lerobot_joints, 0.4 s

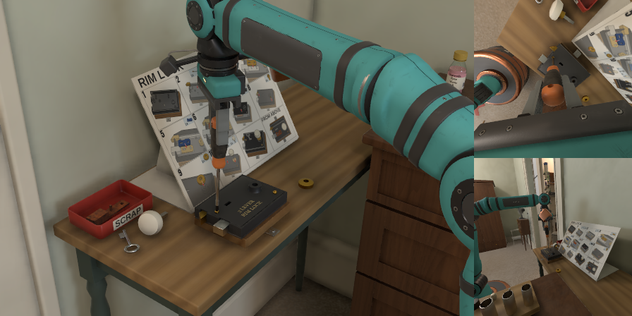R joints -13 5 83 0 92 107, 696 142 222, 0 0 -100, 100 -8 0, 31. Base. Camera -200 497 725, 79 -35 -50, -40 -92 1
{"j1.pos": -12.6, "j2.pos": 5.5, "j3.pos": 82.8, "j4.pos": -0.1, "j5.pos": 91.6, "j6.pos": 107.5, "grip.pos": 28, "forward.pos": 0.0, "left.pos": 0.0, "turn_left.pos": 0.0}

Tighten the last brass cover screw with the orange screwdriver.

{"j1.pos": -12.6, "j2.pos": 5.3, "j3.pos": 83.2, "j4.pos": 0.2, "j5.pos": 91.2, "j6.pos": 128.0, "grip.pos": 0, "forward.pos": 0.1, "left.pos": -0.2, "turn_left.pos": 0.0}
